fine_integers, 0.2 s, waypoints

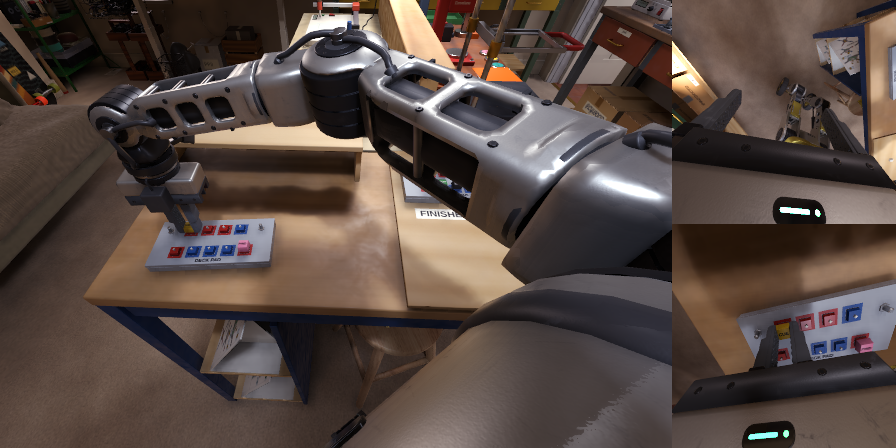R 541 -18 40, 0 0 -100, -52 -85 0, 17. L 291 340 315, 0 0 -100, 30 -96 0, 110. Base. Head -34 49. Camera 105 -44 435, 55 -37 -75, -56 -83 0
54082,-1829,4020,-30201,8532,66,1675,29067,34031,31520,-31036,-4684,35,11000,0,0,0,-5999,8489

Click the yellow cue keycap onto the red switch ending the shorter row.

54164,-1883,4119,-30201,8532,66,3175,29050,34024,31517,-31036,-4684,34,11000,-2,1,1,-5993,8488
